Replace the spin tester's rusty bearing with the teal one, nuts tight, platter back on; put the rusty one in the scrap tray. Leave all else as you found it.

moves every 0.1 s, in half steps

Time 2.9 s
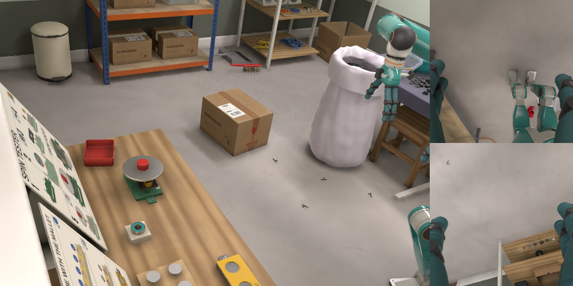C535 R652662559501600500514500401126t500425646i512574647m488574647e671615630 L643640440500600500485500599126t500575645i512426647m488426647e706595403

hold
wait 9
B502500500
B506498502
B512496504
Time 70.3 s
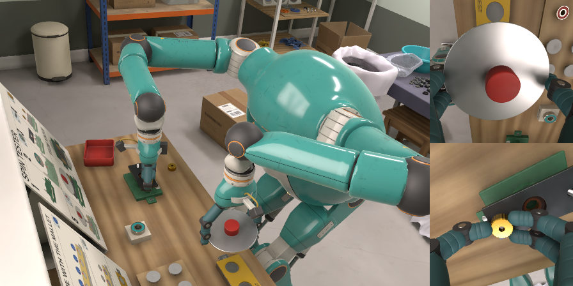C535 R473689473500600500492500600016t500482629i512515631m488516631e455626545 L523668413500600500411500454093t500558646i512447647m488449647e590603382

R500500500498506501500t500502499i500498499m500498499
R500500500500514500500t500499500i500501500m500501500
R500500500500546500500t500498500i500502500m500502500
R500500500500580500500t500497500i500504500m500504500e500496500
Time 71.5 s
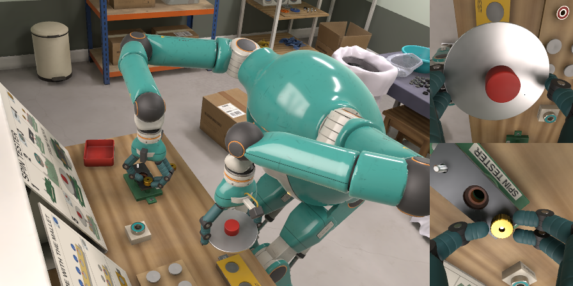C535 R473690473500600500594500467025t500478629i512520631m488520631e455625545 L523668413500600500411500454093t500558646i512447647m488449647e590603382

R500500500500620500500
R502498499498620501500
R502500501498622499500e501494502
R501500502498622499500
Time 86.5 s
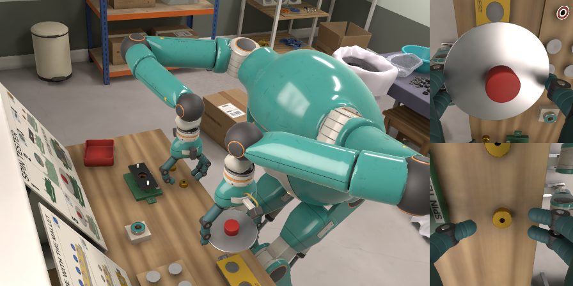C535 R497693486500600500588500548056t500464634i512537636m488538635e454626547 L523668413500600500411500454093t500558646i512447647m488449647e590602382

R469424494i500498499
R440446492e501466525
R414474490m500499500e499482532
R402490487
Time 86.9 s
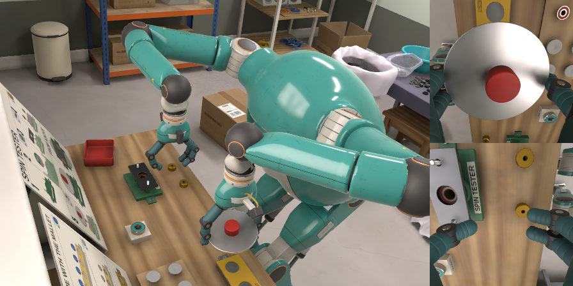C535 R485682485500600500588500548054t500464634i512535635m488536635e454619553 L523668413500600500411500454093t500558646i512447647m488449647e590603382

R407496487
R431508491
R457512494
R479510498
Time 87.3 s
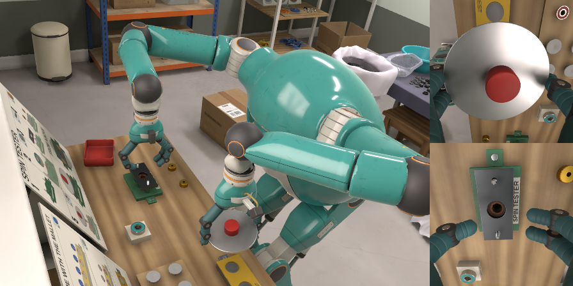C535 R469682482501600500588500548054t500464634i512535635m488535635e454621555 L523668413500600500411500454093t500558646i512447647m488449647e590603382

hold
hold
hold
R502514499
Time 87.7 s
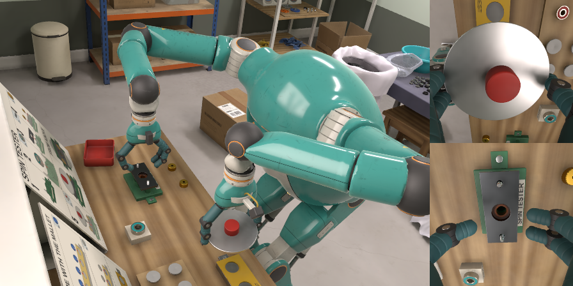C535 R468683482500600500588500548054t500464634i512535635m488535635e454621555 L523668413500600500411500454093t500558646i512447647m488449647e590603382

R502528499
R500536500
R500536500
R500532500
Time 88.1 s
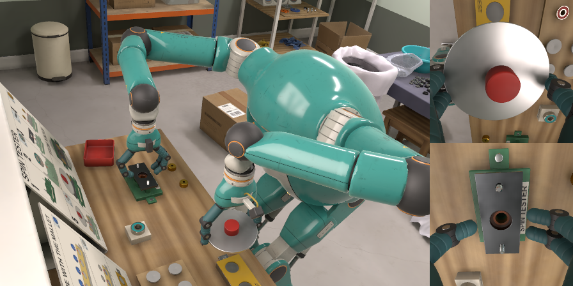C535 R469690482500600500588500548054t500464634i512535635m488535635e453625555 L523668413500600500411500454093t500558646i512447647m488449647e590603382

R500526500
R500516500
hold
hold
hold
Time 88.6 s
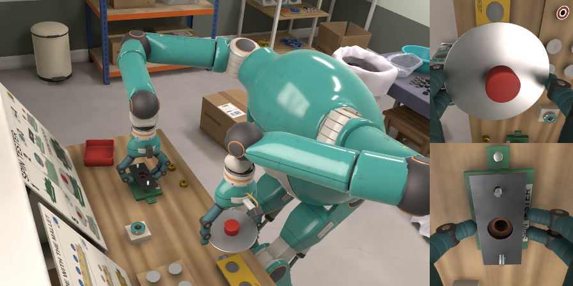C535 R469693482500600500588500548054t500464634i512535635m488535635e453627555 L523668413500600500411500454093t500558646i512447647m488449647e590603382

Rt500504496i500495496m500495496
hold
Rt500504496
Rt500499501i500496499m500496499
Rt500497503i500499500m500494500
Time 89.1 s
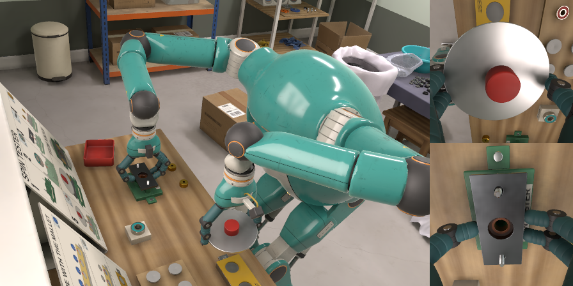C535 R469694482500600500588500548046t500467630i512531631m488531631e453627555 L523668413500600500411500454093t500558646i512447647m488449647e590603382

Rt500498502i500499499m500499499
Rt500504500i500498499m500499499
Rt500508498i500495498m500496498
Rt500509498i500494498m500494498
Ri500494498m500494498
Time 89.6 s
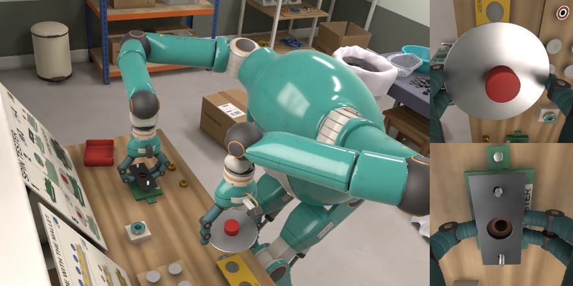C535 R469694482500600500588500548044t500468632i512529630m488528630e453627555 L523668413500600500411500454093t500558646i512447647m488449647e590603382

R500492500t500508496i500493498m500493498
R500480500e501484498
R502466501e502476499
R505458503i500493498e502474501
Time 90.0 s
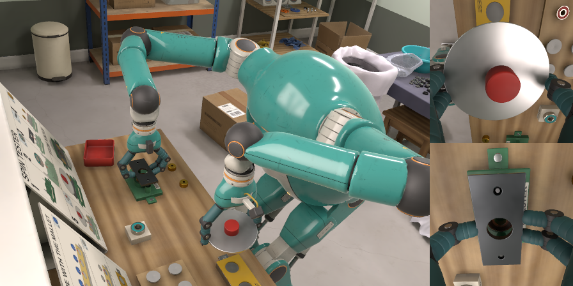C535 R469689482500600500588500548043t500468631i512528630m488528630e453624555 L523668413500600500411500454093t500558646i512447647m488449647e590603382

R522464512
R552480529
R574494541
R584500545
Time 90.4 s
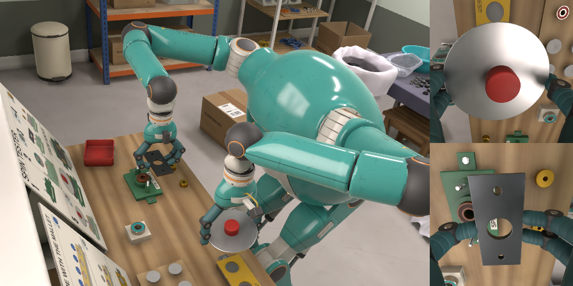C535 R481685489500600500588500548043t500468631i512528630m488528630e453621558 L523668413500600500411500454093t500558646i512447647m488449647e590603382

R576514540e500498506
R564536534
R542548521
R520548511
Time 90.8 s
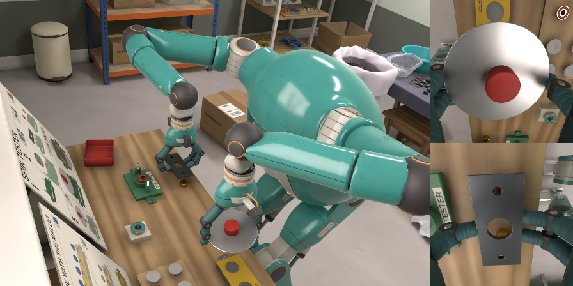C535 R492693495500600500588500548043t500468631i512528630m488528630e453624558 L523668413500600500411500454093t500558646i512447647m488449647e590602382

R502538501
R500530500
R500520500 Li500514502m500506500
hold
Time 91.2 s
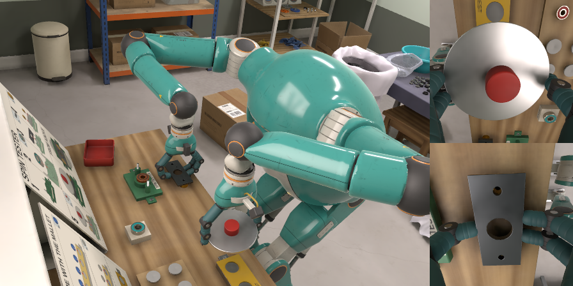C535 R493699495500600500588500548043t500468631i512528630m488528630e453628557 L523668413500600500411500454093t500558646i512446647m488449647e590602382

hold
hold
Rt500506498i500495499m500495499
Rt500502500i500498500m500498500
Rt500499501i500501500m500501500
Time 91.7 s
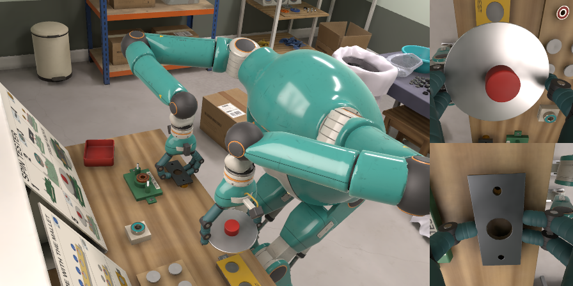C535 R493699495500600500588500548044t500467631i512528630m488528631e453629557 L523668413500600500411500454093t500558646i512446647m488450647e590602382

Rt500499502i500502500m500502500
Rt500499503i500502500m500502500
Rt500499502
Rm500501500
hold
Rt500501499
Rt500502498i500501500m500501500
R500498500t500501498i500503502m500503502
hold
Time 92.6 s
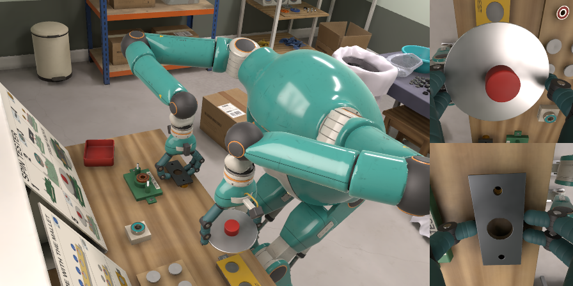C535 R492698495500600500588500548048t500466633i512532631m488532631e453628557 L523668413500600500411500454093t500558646i512446647m488450647e590602382

R500496500t500500499
R500490500t500500499
R500476500
R498448499
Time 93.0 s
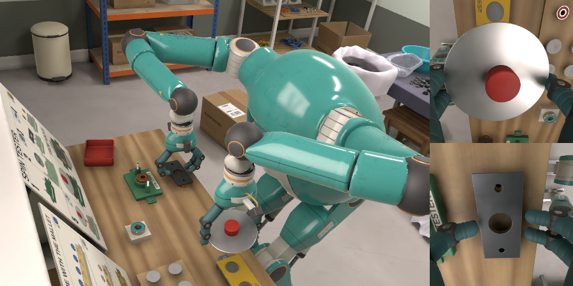C535 R492695495500600500588500548050t500466632i512533632m488533632e453627558 L523668413500600500411500454093t500558646i512446647m488450647e590602382

R491426496
R461432480e504456507
R431456464
R411478453t500499500
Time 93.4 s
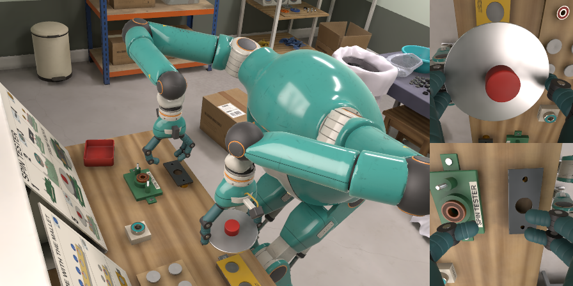C535 R482682490500600500588500548050t500466631i512533632m488533632e454619559 L523668413500600500411500454093t500558646i512446647m488450647e590602382

R411496453
R431508464
R455514475
R478512488
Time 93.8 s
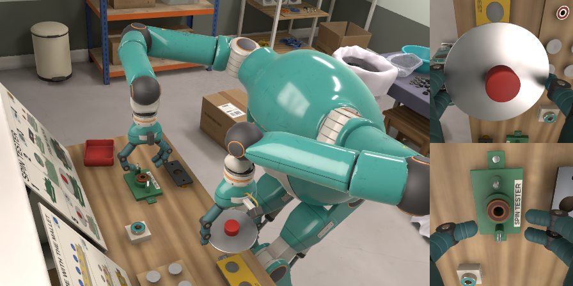C535 R469684482501600500588499548051t500465631i512533632m488533632e454622556 L523668413500600500411500454093t500558646i512446647m488450647e590602382

hold
R500500500
hold
R500502500t500504498i500496498m500496498
R500516500t500505498i500495498m500495498
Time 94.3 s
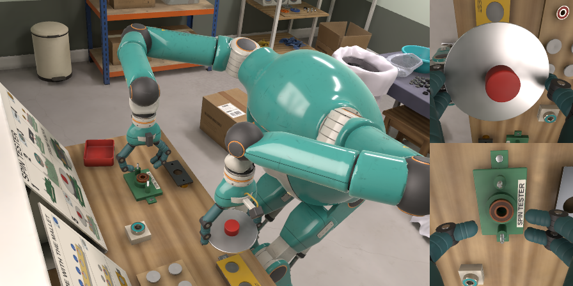C535 R468684482500600500588500548050t500466631i512533632m488533632e454622555 L523668413500600500411500454093t500558646i512446647m488450647e590602382

R501530502
R500538500i500496499m500496499e499514496
R500534500t500502500i500498500e499510498
R500526500t500502500
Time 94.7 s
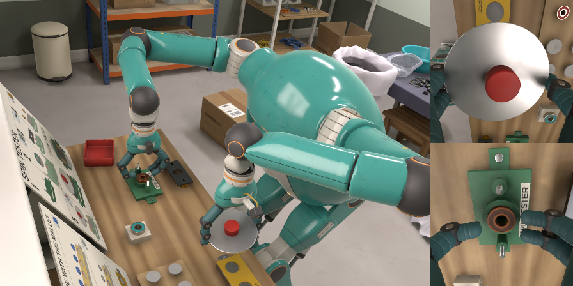C535 R468691482500600500588500548040t500470629i512528630m488528630e453625555 L523668413500600500411500454093t500558646i512446647m488450647e590603382

R500518500
hold
hold
hold
Rt500504500i500495500m500495500
